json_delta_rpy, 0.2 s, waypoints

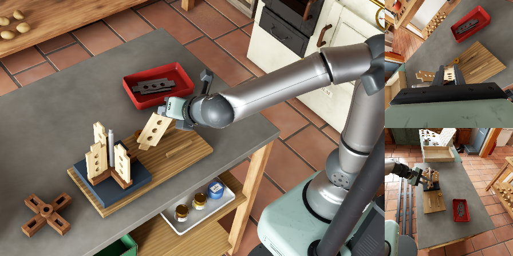R 400 337 218, 74 2 -67, -39 -80 -45, 23. Base. Camera -283 911 1183, 47 -46 -75, -62 -78 9

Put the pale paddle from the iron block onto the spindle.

{"arm": {"position": {"x": 11.8, "y": 18.6, "z": 5.3}, "rotation": {"roll": -12.2, "pitch": -0.4, "yaw": 11.3}, "grip": 0.08}}
